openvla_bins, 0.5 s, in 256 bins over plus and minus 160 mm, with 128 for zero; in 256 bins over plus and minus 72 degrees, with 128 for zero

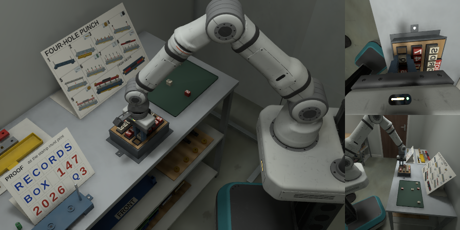R -115 73 1406, -1 66 75, -77 -48 41, 21. Base. Camera 1948, 1 -66 -75

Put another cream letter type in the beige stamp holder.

128 128 128 128 128 128 72 128 128 128
